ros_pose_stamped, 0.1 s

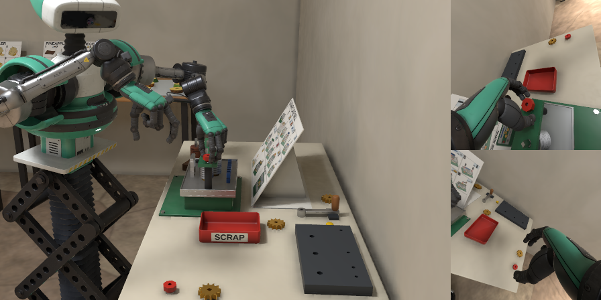R 417 -242 339, 0 1 -100, 98 19 0, 67, tips 15 6 124, 24 88 125, 6 87 125, -10 40 66, -22 39 59. L 427 75 183, -2 -1 -100, -82 57 1, 39, tips 15 -19 124, 23 -74 125, 7 -73 125, -10 -40 66, -21 -39 59. Base. Camera 961 -1244 692, -32 89 -33, 94 34 0
right_pose: {position: {x: 0.4167, y: -0.2421, z: 0.3388}, orientation: {x: -0.634, y: -0.773, z: -0.003, w: 0.003}}
right_gripper: {position: 0.0667}
right_thumb: {thumb_x: 0.0146, thumb_y: 0.0058, thumb_z: 0.1244}
right_index: {index_x: 0.0235, index_y: 0.0875, index_z: 0.1250}
right_middle: {middle_x: 0.0064, middle_y: 0.0874, middle_z: 0.1252}
right_ring: {ring_x: -0.0097, ring_y: 0.0401, ring_z: 0.0657}
right_little: {little_x: -0.0216, little_y: 0.0388, little_z: 0.0592}
left_pose: {position: {x: 0.4274, y: 0.0753, z: 0.1828}, orientation: {x: 0.465, y: -0.885, z: -0.001, w: 0.009}}
left_gripper: {position: 0.0391}
left_thumb: {thumb_x: 0.0146, thumb_y: -0.0194, thumb_z: 0.1243}
left_index: {index_x: 0.0234, index_y: -0.0737, index_z: 0.1253}
left_middle: {middle_x: 0.0066, middle_y: -0.0735, middle_z: 0.1251}
left_ring: {ring_x: -0.0098, ring_y: -0.0398, ring_z: 0.0661}
left_little: {little_x: -0.0215, little_y: -0.0388, little_z: 0.0595}
base: {forward: 0.0000, left: 0.0000, turn_left: 0.000}

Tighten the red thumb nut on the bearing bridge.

right_pose: {position: {x: 0.4171, y: -0.2420, z: 0.3388}, orientation: {x: -0.635, y: -0.773, z: -0.003, w: 0.003}}
right_gripper: {position: 0.0669}
right_thumb: {thumb_x: 0.0147, thumb_y: 0.0051, thumb_z: 0.1244}
right_index: {index_x: 0.0235, index_y: 0.0883, index_z: 0.1250}
right_middle: {middle_x: 0.0064, middle_y: 0.0878, middle_z: 0.1252}
right_ring: {ring_x: -0.0097, ring_y: 0.0403, ring_z: 0.0651}
right_little: {little_x: -0.0214, little_y: 0.0388, little_z: 0.0592}
left_pose: {position: {x: 0.4285, y: 0.0748, z: 0.1835}, orientation: {x: 0.668, y: -0.744, z: -0.001, w: 0.005}}
left_gripper: {position: 0.0392}
left_thumb: {thumb_x: 0.0147, thumb_y: -0.0195, thumb_z: 0.1243}
left_index: {index_x: 0.0237, index_y: -0.0730, index_z: 0.1252}
left_middle: {middle_x: 0.0066, middle_y: -0.0734, middle_z: 0.1251}
left_ring: {ring_x: -0.0099, ring_y: -0.0402, ring_z: 0.0664}
left_little: {little_x: -0.0213, little_y: -0.0388, little_z: 0.0596}
